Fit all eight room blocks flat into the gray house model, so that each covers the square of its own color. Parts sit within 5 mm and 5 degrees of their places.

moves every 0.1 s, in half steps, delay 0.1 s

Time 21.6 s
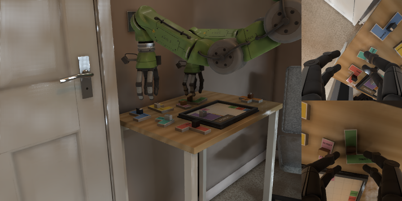C514 R547572562500600500556500583052t518466646i518534647m482534647r482466646e611503519 L496553482500600500523500597051t518534647i518467646m482467646r482533646e556517441

R501526497500498500500t500508500i500492500m500492500r500508500
R501532497t500511500i500488500m500488500r500511500
R501528497t500511500i500488500m500488500r500511500
R502520499t500511500i500488500m500488500r500511500
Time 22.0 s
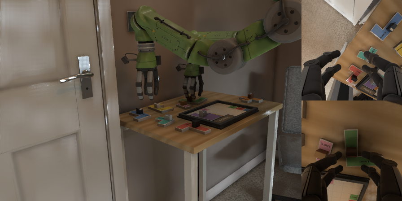C514 R547576561500600500555500583038t518473646i518527647m482527647r482473646e611504519 L496553482500600500523500597051t518534647i518467646m482467646r482533646e556517441

R502512499t500511500i500488500m500488500r500511500
Rt500502500i500498499m500499499r500502500
R504502498t500512495i500480491m500483492r500516493
Rt500525486i500462477m500468480r500532481
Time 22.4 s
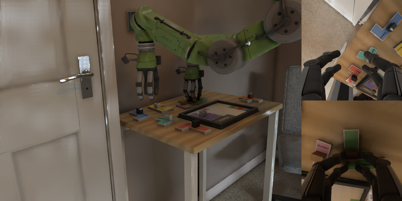C514 R547579561500600500555500583022t518481647i518520648m482515647r482484646e611505519 L496553482500600500523500597051t518534647i518467646m482467646r482533646e556517441

Rt500533480i500453467m500460471r500540472
R502500499m500470478r500530478
Rt500534480i500451467m500468477r500532477
R502496499
R504480498
